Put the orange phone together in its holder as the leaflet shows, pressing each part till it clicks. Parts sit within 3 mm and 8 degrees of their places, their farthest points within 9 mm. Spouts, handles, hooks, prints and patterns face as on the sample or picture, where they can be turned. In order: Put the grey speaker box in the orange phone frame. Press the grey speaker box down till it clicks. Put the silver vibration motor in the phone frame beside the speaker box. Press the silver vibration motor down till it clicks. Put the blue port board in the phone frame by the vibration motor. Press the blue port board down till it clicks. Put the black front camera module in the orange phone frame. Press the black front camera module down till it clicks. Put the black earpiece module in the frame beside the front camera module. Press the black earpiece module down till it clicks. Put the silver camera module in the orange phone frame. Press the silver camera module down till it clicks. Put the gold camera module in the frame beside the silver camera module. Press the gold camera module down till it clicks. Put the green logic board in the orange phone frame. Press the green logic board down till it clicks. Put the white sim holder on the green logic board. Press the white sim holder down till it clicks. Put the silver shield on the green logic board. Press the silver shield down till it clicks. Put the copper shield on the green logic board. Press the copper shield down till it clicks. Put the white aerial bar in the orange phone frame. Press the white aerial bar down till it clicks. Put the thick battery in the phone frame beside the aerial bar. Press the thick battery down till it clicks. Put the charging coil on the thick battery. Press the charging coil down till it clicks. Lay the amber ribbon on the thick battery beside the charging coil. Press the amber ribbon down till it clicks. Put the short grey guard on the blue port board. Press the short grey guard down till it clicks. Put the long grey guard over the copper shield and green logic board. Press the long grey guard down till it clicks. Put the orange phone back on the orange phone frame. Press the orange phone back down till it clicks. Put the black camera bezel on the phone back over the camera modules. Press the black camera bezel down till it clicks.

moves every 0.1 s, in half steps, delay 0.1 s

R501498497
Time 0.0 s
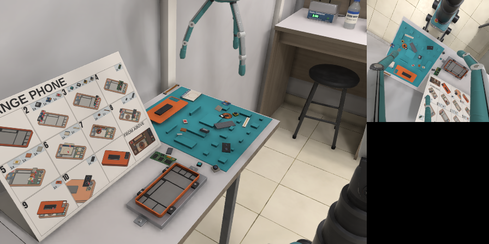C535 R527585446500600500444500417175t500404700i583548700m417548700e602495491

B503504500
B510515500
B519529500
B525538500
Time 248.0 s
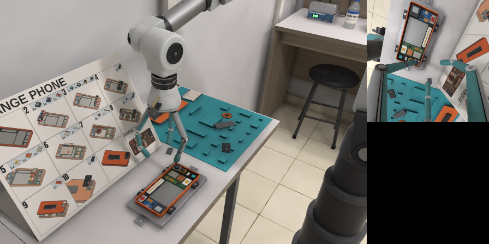C535 R491642418500600500430500571076t500455699i538523699m462522699e547540481

R536500638500534500500
R536500638502534499500
R536500638502534499500
R536500638502534499500
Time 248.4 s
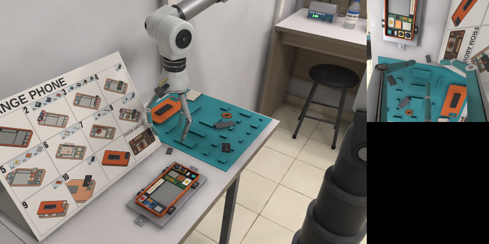C535 R497642441499600500444500583077t500455699i539523700m461522699e560539496

R536502638500534500500
R536502638500534500500e583492557
R536502638500534500500
R536502638502534499500
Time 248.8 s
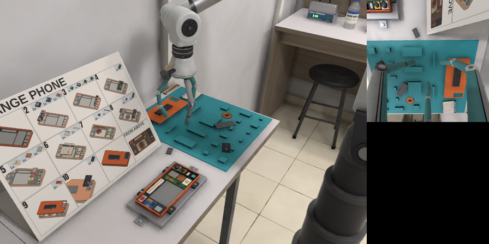C535 R504643467500600500463500593077t500455699i539523700m461522699e574538507

R534502639502534499500
R534502639502534499500
R536504638500534500500
R535506636500532500500
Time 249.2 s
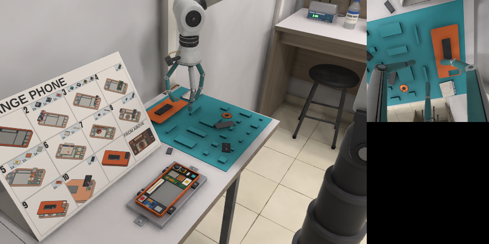C535 R509644490500600500482500598077t500455699i539523700m461522699e586537514

R534508632500530500500
R532508621503526501500
R525508597503520501500e528502510
R519506570503514501500
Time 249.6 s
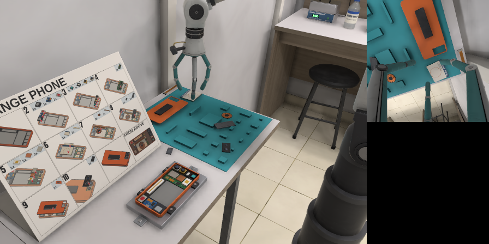C535 R514645511500600500498500600077t500455699i539523700m461522699e596538518

R510502539
R507500517
hold
R502498499500500500500
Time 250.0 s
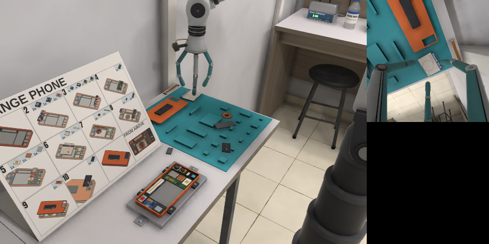C535 R516646518500600500502500600077t500455699i539523700m461522699e598538519

hold
hold
hold
hold
hold
R501496497
hold
hold
R501496497
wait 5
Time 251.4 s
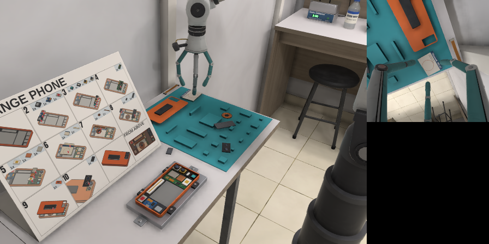C535 R516646518500600500502500600077t500455699i539523700m461522699e598538519

R501516497
R501534497
R501542497
R498534497
R499522496
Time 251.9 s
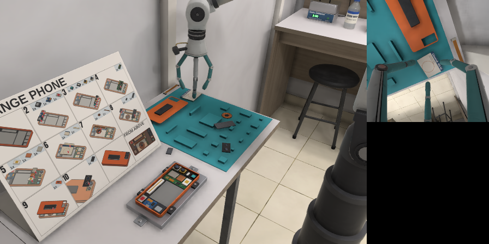C535 R516650518500600500502500600077t500455699i539523700m461522699e598540518

R501512497
hold
R501502497
hold
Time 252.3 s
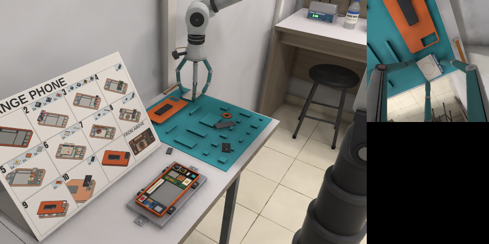C535 R516654518500600500502500600077t500455699i539523700m461522699e597542518

hold
hold
Rt500503500i497499500m502499500
Rt500505500i496498500m504498500
Rt500500501i496497500
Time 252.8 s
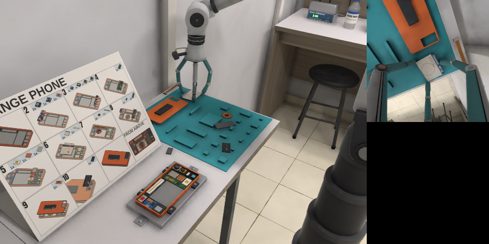C535 R516654518500600500502500600076t500456699i538522700m462522699e597542518

Rt500499500i496497500m499500500
Rt500504499i496497499m504497500
Rt500510498i492495498m509495499
Rt500509499
Rt500508500i491495499m510494499
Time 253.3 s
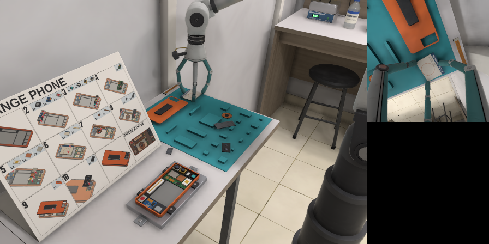C535 R516654518500600500502500600069t500459699i535520699m463521699e597542518

Rt500508500i490494499m511494499
Rt500509499i488493498m513493498
Rt500510498i487492497m514492497
Rt500511498i485492497m516491497
Rt500512498i484491497
R501498497
R501492497
R502486499
R502476499
R501466497
